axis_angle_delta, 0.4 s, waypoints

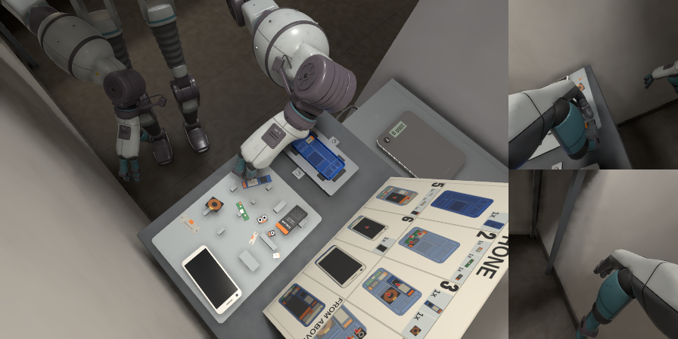R 337 -121 573, 0 1 -100, 82 -57 0, 119, tips 21 -14 152, 30 130 154, 6 130 154. L 588 163 844, -8 -4 -100, -42 91 0, 5, tips 24 -40 133, 26 -76 135, 9 -54 92. Base. Camera 832 25 1482, -33 19 -93, 38 92 5

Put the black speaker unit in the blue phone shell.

right position: 0.0 0.0 0.0; thumb: 0.0 0.0 0.0; index: 0.0 0.0 0.0; middle: 0.0 0.0 0.0
left position: 0.0 0.0 -0.2; gripper: 0.0; thumb: 0.0 -0.3 0.0; index: 0.0 0.4 0.0; middle: 0.0 0.0 0.0
base: 0.0 0.0 0.0
